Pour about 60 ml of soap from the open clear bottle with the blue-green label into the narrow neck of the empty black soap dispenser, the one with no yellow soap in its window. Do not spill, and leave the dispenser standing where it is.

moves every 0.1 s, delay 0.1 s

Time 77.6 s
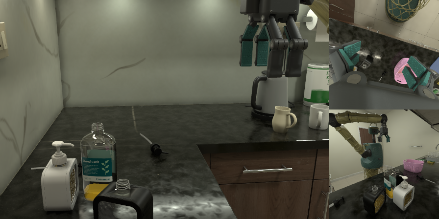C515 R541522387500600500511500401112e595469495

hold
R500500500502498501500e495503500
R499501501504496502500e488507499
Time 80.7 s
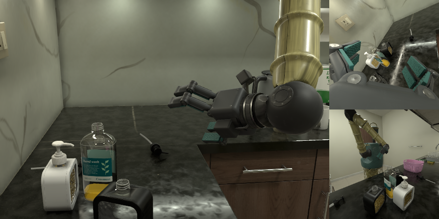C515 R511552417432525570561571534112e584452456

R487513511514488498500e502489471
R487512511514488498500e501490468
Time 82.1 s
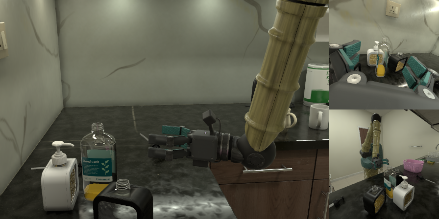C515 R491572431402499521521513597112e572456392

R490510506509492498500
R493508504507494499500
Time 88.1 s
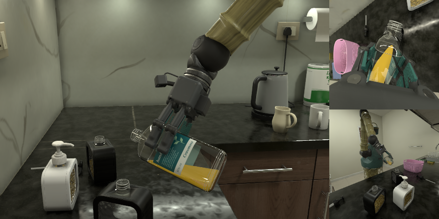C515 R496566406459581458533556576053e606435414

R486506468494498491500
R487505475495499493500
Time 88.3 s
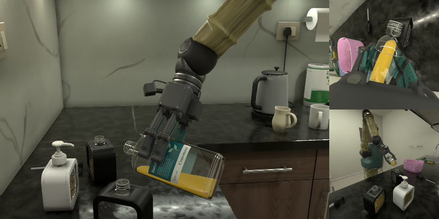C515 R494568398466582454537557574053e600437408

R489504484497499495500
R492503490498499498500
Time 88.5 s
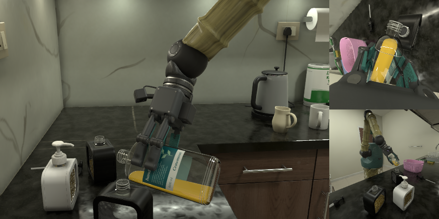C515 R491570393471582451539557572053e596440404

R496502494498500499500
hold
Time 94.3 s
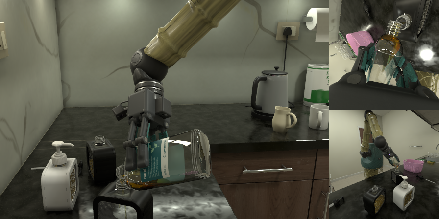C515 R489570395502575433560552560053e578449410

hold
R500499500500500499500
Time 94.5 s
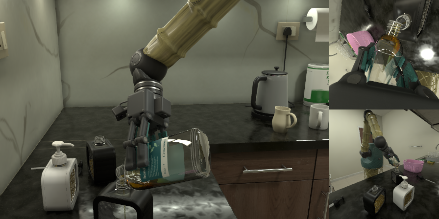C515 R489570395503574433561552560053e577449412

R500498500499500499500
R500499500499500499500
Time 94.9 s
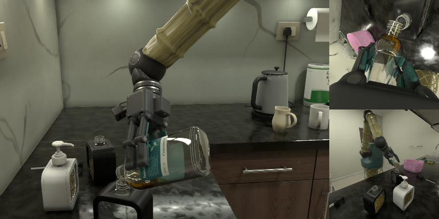C515 R489570395504573432562552560053e577450412

hold
hold
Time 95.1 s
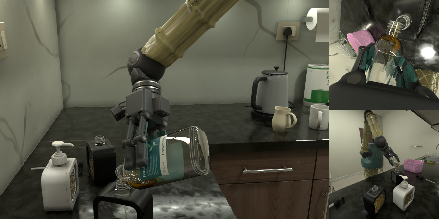C515 R489570395505574432562551560053e577450412

hold
hold
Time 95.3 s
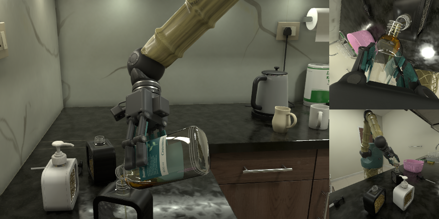C515 R489570395505573432562551560053e577450412

R500499500499500499500
R500499500
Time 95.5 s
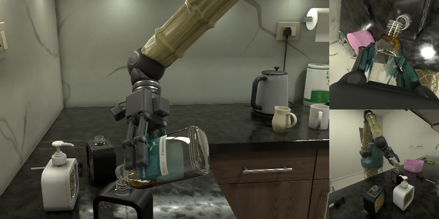C515 R489570395505573432562551559053e577450412

hold
R500499500499500499500
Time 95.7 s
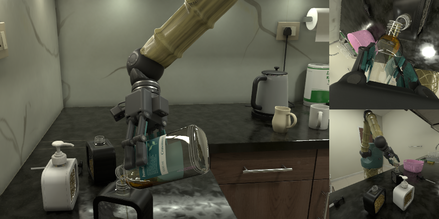C515 R489570395505573432562551559053e576450413

R501499499500500499500
R502502499502500504500
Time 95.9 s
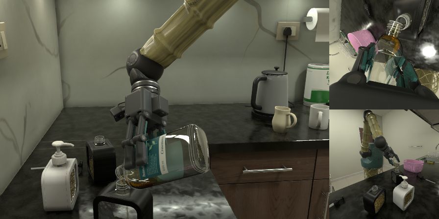C515 R489569395506572431563551559053e576450413

R503504498505500509500
R505505497506500510500
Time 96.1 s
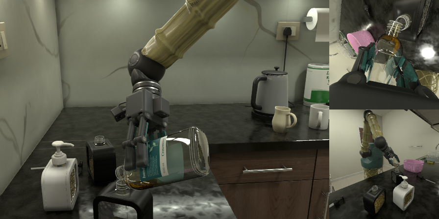C515 R489571395503574433561552560053e577450412

R505506497506500510500
R503507498506500511500
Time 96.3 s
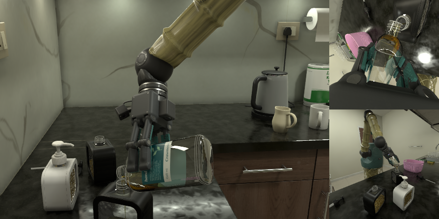C515 R490572394497577436557554562053e579448410

R503506499506500511500
R503505498506500511500
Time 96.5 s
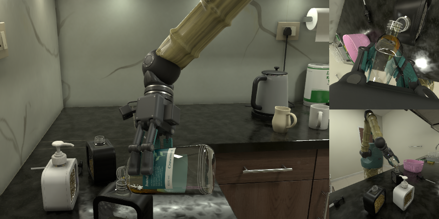C515 R491574394491579440552556565053e582447409

R503504498506500510500
R501502499504500506500
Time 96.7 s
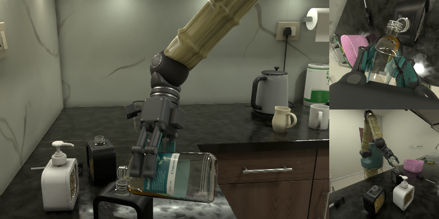C515 R491575394484581443547557567053e585445407

R501500500
hold
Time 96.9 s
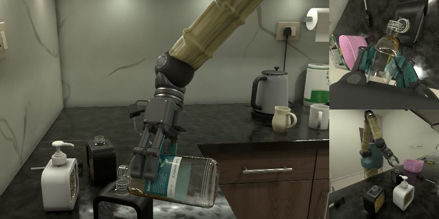C515 R492575394481581445545557569053e587444406

hold
hold
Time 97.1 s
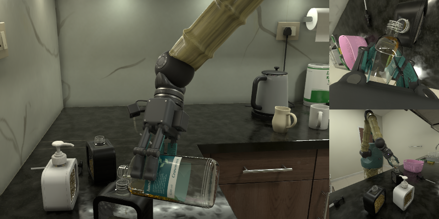C515 R492575394481581445545557569053e587444406

hold
hold
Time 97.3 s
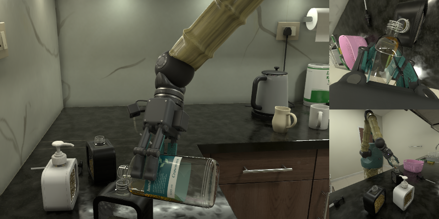C515 R492575394481581445545557569053e587444406

hold
hold
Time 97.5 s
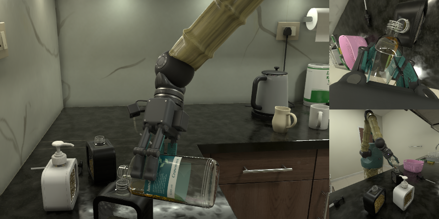C515 R492575394481581445545557569053e587444406

hold
hold
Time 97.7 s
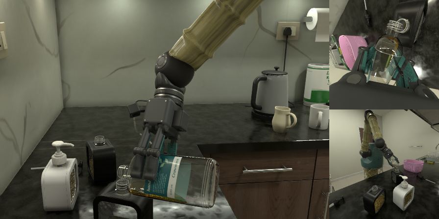C515 R492575394481581445545557569053e587444406

hold
hold
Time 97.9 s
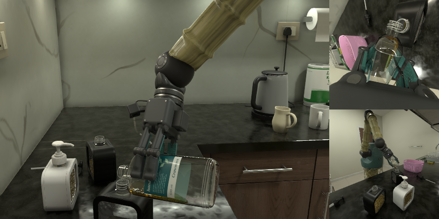C515 R492575394481581445545557569053e587444406

hold
hold
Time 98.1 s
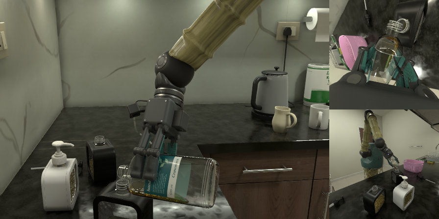C515 R492575394481581445545557569053e587444406

hold
hold
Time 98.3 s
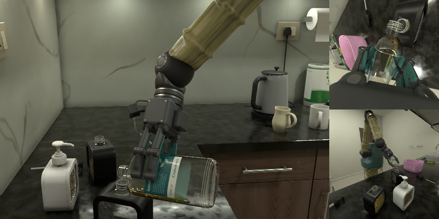C515 R492575394481581445545557569053e587444406

hold
hold
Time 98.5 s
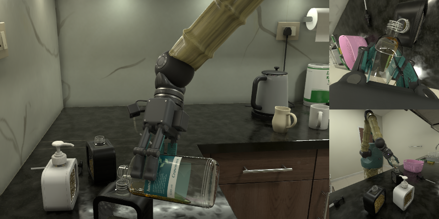C515 R492575394481581445545557569053e587444406

hold
hold
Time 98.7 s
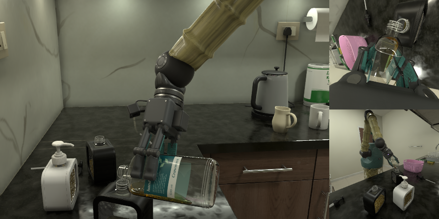C515 R492575394481581445545557569053e587444406

hold
hold
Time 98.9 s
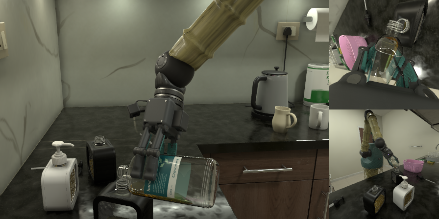C515 R492575394481581445545557569053e587444406

hold
hold
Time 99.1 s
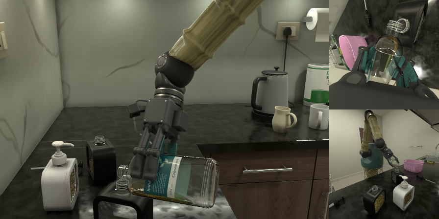C515 R492575394481581445545557569053e587444406

hold
hold
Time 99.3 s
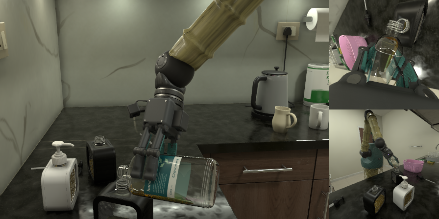C515 R492575394481581445545557569053e587444406

hold
hold
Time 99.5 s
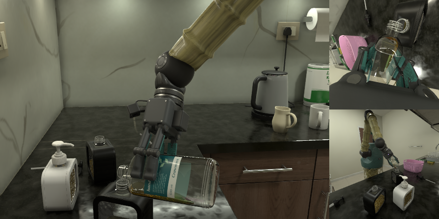C515 R492575394481581445545557569053e587444406

hold
hold
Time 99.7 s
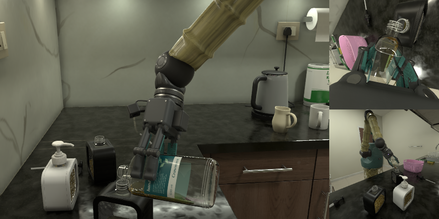C515 R492575394481581445545557569053e587444406

hold
hold
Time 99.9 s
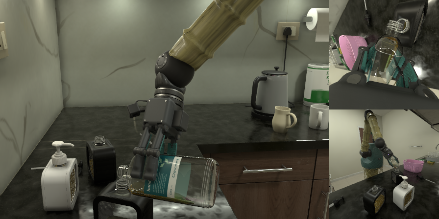C515 R492575394481581445545557569053e587444406

hold
hold
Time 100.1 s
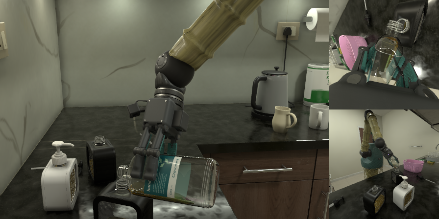C515 R492575394481581445545557569053e587444406

R501494501501501503500
R501487502503501506500e517490500
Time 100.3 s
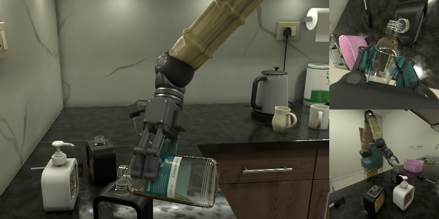C515 R492575394481581445545557569053e587444406

R505482507505501509500
R507482512507502511500
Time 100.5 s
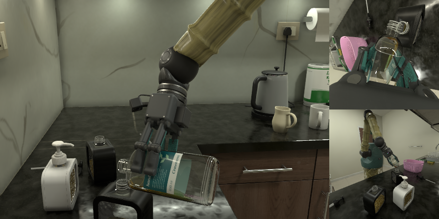C515 R492572395476582447543558570053e590442406

R509484519508502514500
R510487526509502515500
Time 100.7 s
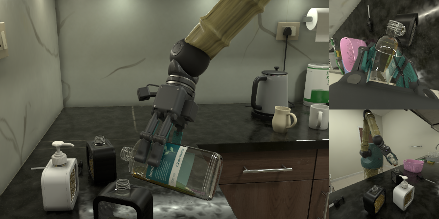C515 R493568398468582452539557572053e597439406

R509491532509502515500
R505495534509502515500e524491540
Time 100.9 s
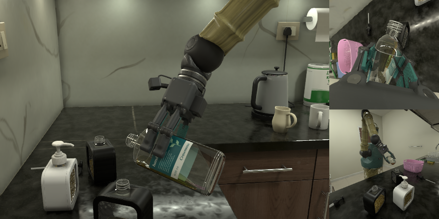C515 R495565404457580458533557576053e604436410

R501499533509502514500e519495554
R498501531509502513500e514500559
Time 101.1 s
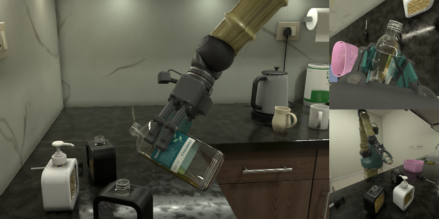C515 R496564411448577464527555579053e609434418

R495502528508502512500e507503548
R493504523507502510500e498503516
